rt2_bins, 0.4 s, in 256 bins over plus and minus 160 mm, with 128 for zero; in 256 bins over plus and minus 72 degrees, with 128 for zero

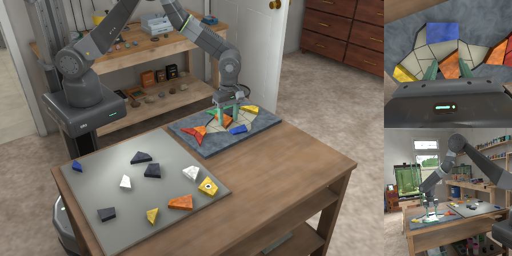R 552 346 28, 0 0 -100, -26 -97 0, 51. Base. Camera 1300 -426 719, -65 52 -56, 64 77 -3

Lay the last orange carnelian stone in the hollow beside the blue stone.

0 128 128 130 128 128 128 87 128 128 128
